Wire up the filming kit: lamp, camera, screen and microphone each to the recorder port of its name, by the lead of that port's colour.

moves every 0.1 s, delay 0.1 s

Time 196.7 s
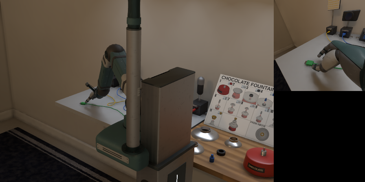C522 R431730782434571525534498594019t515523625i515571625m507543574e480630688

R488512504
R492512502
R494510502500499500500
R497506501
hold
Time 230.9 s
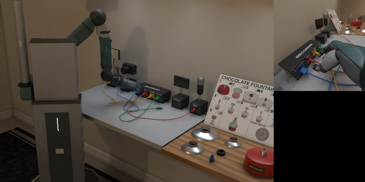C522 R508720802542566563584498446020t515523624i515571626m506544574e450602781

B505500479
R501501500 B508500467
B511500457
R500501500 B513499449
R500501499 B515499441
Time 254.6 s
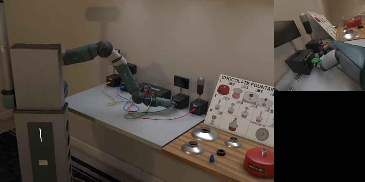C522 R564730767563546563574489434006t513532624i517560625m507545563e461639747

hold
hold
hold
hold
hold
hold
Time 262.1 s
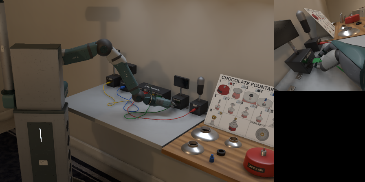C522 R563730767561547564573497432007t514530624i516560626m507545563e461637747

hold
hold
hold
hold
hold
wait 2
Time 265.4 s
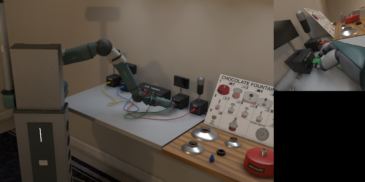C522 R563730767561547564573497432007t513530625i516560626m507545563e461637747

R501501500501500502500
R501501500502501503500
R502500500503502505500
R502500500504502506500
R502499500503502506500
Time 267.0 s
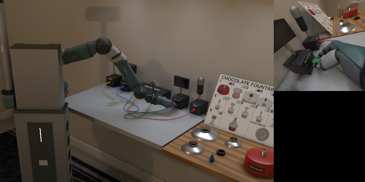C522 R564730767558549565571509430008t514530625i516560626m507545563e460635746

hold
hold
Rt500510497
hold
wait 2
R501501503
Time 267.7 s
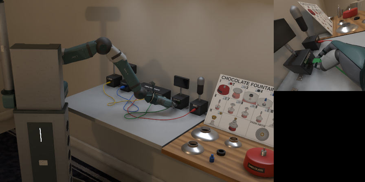C522 R564730767558549565571509430007t513530624i516560626m507545563e460635746

R502501505500499500500
R502502506
R502502505
Rt503511497i501489496
Rt504513497i502487496
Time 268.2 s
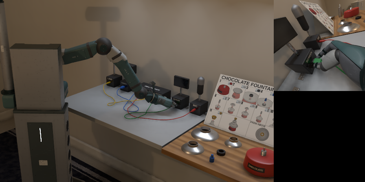C522 R565730768558549565571509430007t512530624i516560626m507545563e460635747

Rt503515496i502485495
Rt503517495i503483494
Rt503518494i503481492
Rt504520494i504479492
hold
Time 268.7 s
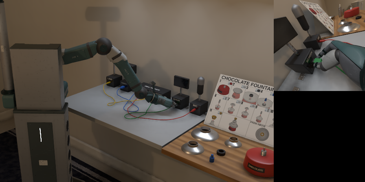C522 R565730768558549565571509430006t513531624i516560626m507545563e460636747

hold
hold
R499501500
R497501497
R496501496
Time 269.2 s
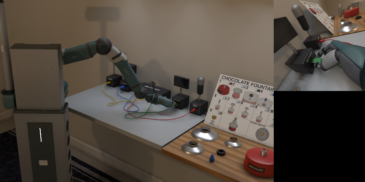C522 R564730768558549565571509430005t511532624i520559626m507545563e460635747

R496501495500501500500t507513496i498486494
Rt507508498i497491497
R499501499
R499501500t503510497
hold
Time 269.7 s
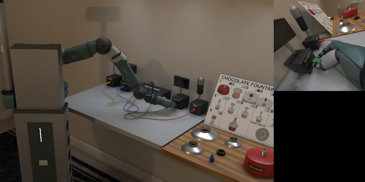C522 R563730767558549565571509430008t517530625i515560626m507545563e460634747

Rt500510498
hold
Rt499509498
hold
hold
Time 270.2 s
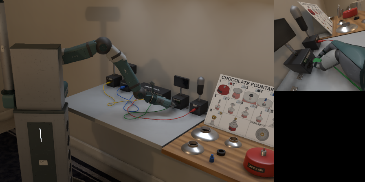C522 R563730767558549565571509430007t516530625i515560626m507545563e460634746

hold
hold
Rt499509497i502489496
hold
hold
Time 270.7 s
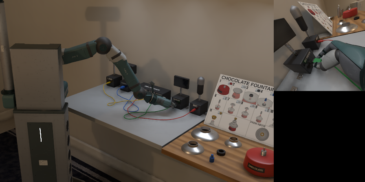C522 R563730767558549565571509430008t514530625i516559626m507545563e460634746

hold
hold
hold
hold
hold
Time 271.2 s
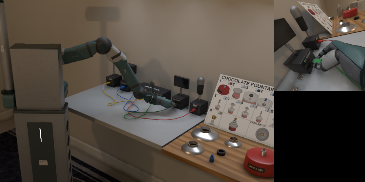C522 R563730767558549565571509430008t513529624i516559625m507545563e460634746

hold
Rt502511497i501491497
hold
hold
hold
hold
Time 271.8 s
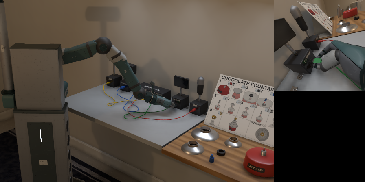C522 R563730767558549565571509430008t513529624i516559625m507545563e460634746

hold
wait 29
Rt501511497
hold
hold
hold
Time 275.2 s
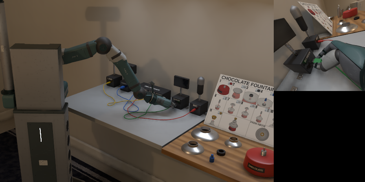C522 R563730767558549565571509430008t513530624i516559625m507545563e460634746

hold
hold
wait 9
R494502504499499500500
R487503508498498500500t501510498
R484506513496496499500
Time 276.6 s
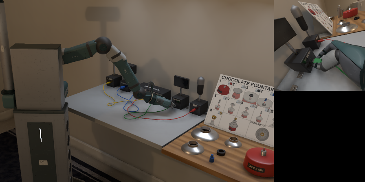C522 R561731768558550565571508431007t513530624i516559625m507545563e460634747

R485507515495495498500t501509498i502491498
R487508515495495497500i501492498
R489507512495495498500
R494505507497497499500
hold
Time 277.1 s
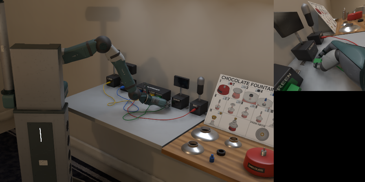C522 R554734774554553565577500436008t512529624i516560626m507545563e459633750

hold
R500501501
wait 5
R502501502499499500500
R504502504498499501500
R506503505497498502500
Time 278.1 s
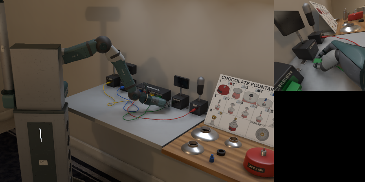C522 R555734774554553565577500437008t512529624i516560626m507545563e459634750

R506503505497498502500
R506504504498499502500
R505505502
R503504501
R501502500
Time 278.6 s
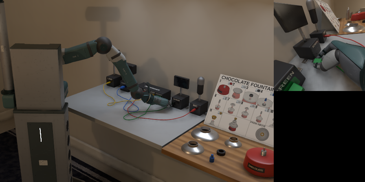C522 R557735777550557565579500438008t512529624i516560626m507545563e459635751

hold
hold
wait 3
R500501499
hold
hold
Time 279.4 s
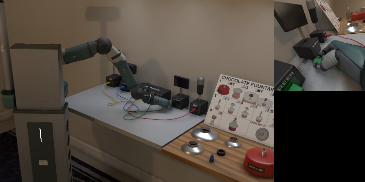C522 R557736776550557565579500438008t513529624i516560626m507545563e460636751

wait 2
Rt500506499i501494499
Rt500502500i500498500
Rt500499500i500501500
Rt500496500i500503499
Rt500494499i500506499m500500501
Rt501492499i500509499m500500502
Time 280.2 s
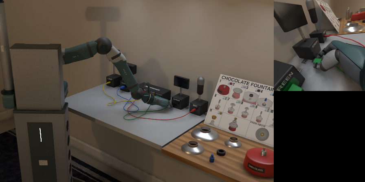C522 R558736776550557564579500438011t513528625i515562626m507545563e460636751

Rt501495500i499507500m500499507
Rt502500500i500503500m499500506
Rt501503500m499500506
Rt501503500m500500505
Rm500499504
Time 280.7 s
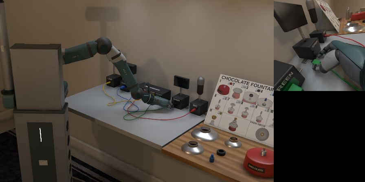C522 R558736776550557564579500438019t515523624i515570625m506544570e460636751

Rm500500502
Rm500500501
hold
hold
R499502500499499500500
R498503499497499500500
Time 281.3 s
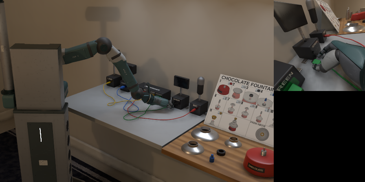C522 R557736776550557564579500438018t515524624i515570625m506543574e460636751

R497503499497498500500
R497502499497499500500
hold
R499502500
Rt498499500
hold
Rt498503500i500496500
hold
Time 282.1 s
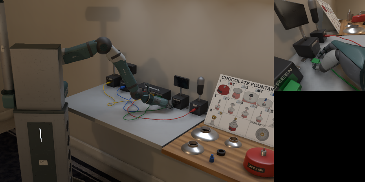C522 R556736776549560563580497440017t517525624i515570625m506543574e459635751

Rt498503500i499495500
Rt498504500i500495500
Rt498504500i500495500
Rt498504500i500494500
Rt498505500i500495500
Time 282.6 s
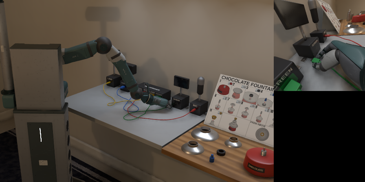C522 R556736776549560563580497440010t517528625i515563626m506543574e459635751

Rt498502499i500497499
Rt499507498i501493498m500500499
Rt499512496i502489496m500500497
Rt499514496i502488496
Rt499514496i502487496m500500497
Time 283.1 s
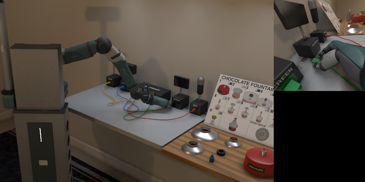C522 R556736776549560563580497440008t517529624i516560625m507544573e459635751

Rm500500497
Rm500500497
Rm500500497
hold
R501500499t500514496m500500497
R502499498
Rt500512497i502489496m500500497
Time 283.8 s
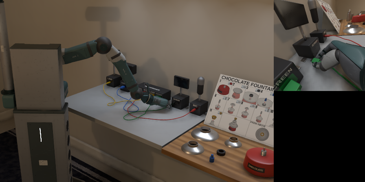C522 R556736776549560563580497440007t516530624i516560626m507544566e459635751

Rt500508499i501493498m500500497
R501500500t501506499i501495498m500501499
hold
Rt501509498i501493498m500500501
R497498499t502512497i502490497
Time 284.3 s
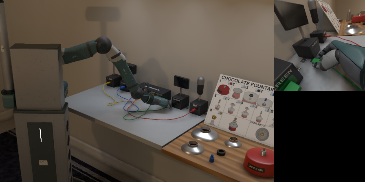C522 R557736776549560563580497440008t515529625i516560625m507545564e459635751

R494495498t502514496i502488496m500500499
R490492493500501500500t502512497i501489497
R490492488500502500500t502509498i501492498
R497492484502503500500t501508498
R507494483503504500500i501491497
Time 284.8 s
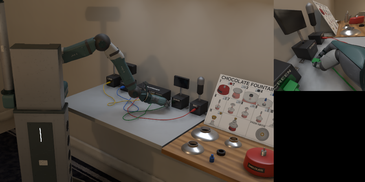C522 R553732772550560562579497439007t517530625i516561626m507545563e458630749

R514496482504505501500
R517498483504505501500
R517498489503504500500
R514499495502502500500
R508499498
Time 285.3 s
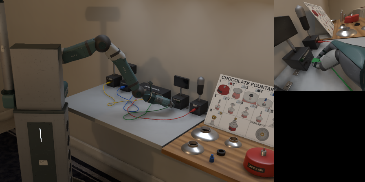C522 R561730765555557562574502433008t517530625i515560626m507545563e459631746

hold
R500501499
hold
Rt501510497
R501501502499499499500i501490497
R501501504499499498500
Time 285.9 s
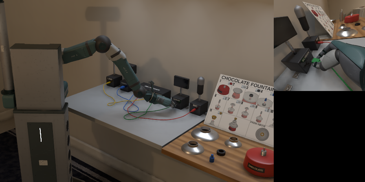C522 R562730765555556562574502432007t517530624i515561626m507545563e459632745

R501501505499499498500i502490497
R501501504499499498500
R501500502499499499500
hold
hold
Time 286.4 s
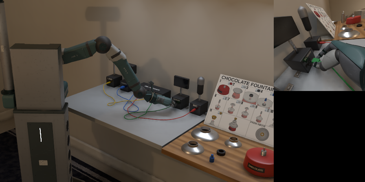C522 R562730766555556562575499434007t517530624i516561626m507545563e459633746

hold
R501502501
R503502503
R504502504500499500500
R504501504
Rt502511497i501488496
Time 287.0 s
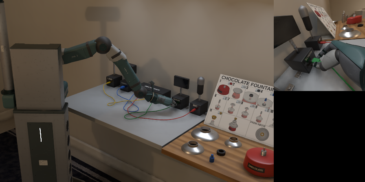C522 R563730767555556562575499434007t516530624i516561626m507545563e459634747

Rt503513496i502486495
Rt503515495i502484494
Rt503518495i503483494
R502502502t503523492i504478491
R504502505t505530488i506471486
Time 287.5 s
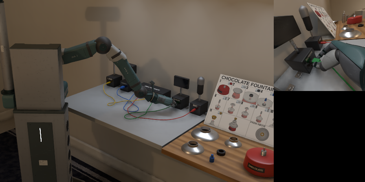C522 R564730768555556562575499434007t516531624i516560625m507545563e459634747

R506502507500499500500t505531487i506470485
R507501509
R508502510
R508502510500499500500t503531487
hold
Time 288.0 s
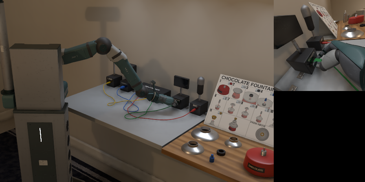C522 R566730770554556563576499435006t517531624i516560625m507545563e460635747

hold
hold
hold
R503502505
hold
hold
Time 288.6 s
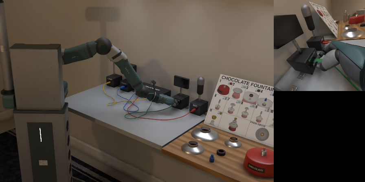C522 R566729770554556563576499435006t515532624i516560625m507545563e460635748

R504502507
R505502508500499499500
R505502508
hold
hold
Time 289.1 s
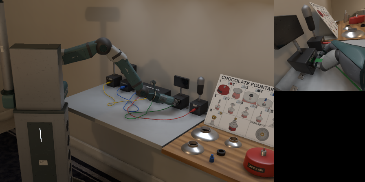C522 R566729770554556563576499435005t513532624i516560625m507545563e460636748

R505503509500499500500
R506502510
R506503510
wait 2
R506502511499498499500t506532486i507466483
R507502513t506533485i507466482
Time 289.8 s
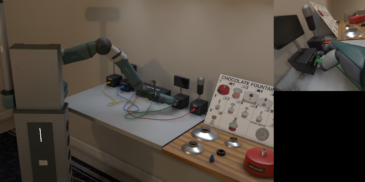C522 R566729770554556563576499435005t513532623i516560625m507545563e460636748

hold
hold
R508502515t507535483i508464480
R509502516t507536482i508462479
R509502517500498499500t507537482
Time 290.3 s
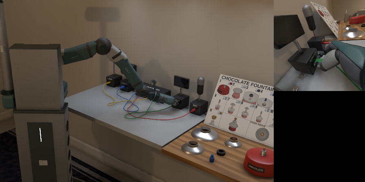C522 R566729770553557563577499436005t513533623i515560625m507545563e460636748

hold
hold
R502502509500499499500t506531486i506467483
R496502502500500499500t506526490i506472487
R495503501t505523492i505474489
Rt504520493i505476490
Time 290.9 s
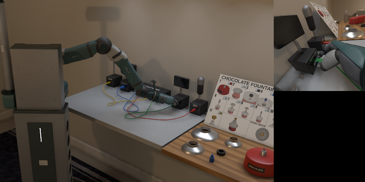C522 R566729770554556563576499435005t514533623i515562626m507545563e460635748

R497502503t502517494i504477491
R498502502500500500500t501516494i504478492
Rt500514495i503480493
R499501501t500513496i503482494
R500501501t500511497i503484495
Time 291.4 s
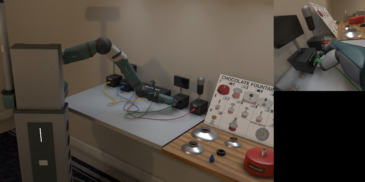C522 R565729770554556563576499435006t515533624i515562626m507545563e460635748

hold
Rt500509497i502488496
Rt499505499i501492498
R500501502t499504499i501494498m500500501
Rt499504499i500495499
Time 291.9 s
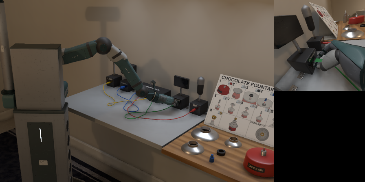C522 R565729770554556562576499435007t514531624i516561626m507545563e460635748

Rt500502500i500498500
Rt501499500i500501500m500500499
Rt500497500i500502500
Rt500495499i500504499
Rt501494500i500507499m500500502
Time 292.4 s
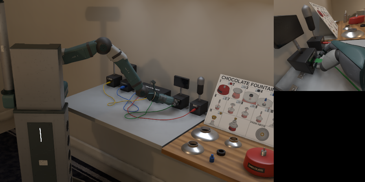C522 R565729770554556563576499435011t514529624i515564626m507545563e460635748

Rt501496500m500499507
Ri500503500m499499509
Rm499499507
Rm500500505
R499501500m500500502
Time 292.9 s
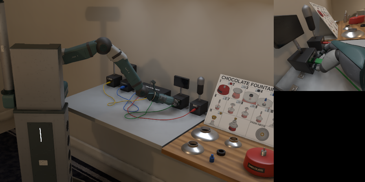C522 R565729770554556563576499435017t515524624i515570625m506543572e460635748

R498502497499500501500m500500502
R496502494
R496502492499501502500
R496502493499501502500
R497502496
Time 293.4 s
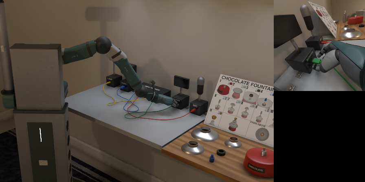C522 R564730768553558561576499435017t515524624i515570625m506543574e459634747

hold
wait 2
Rt501504500i500495500
hold
Rt500504500i499495500
Rt500503500i500495500
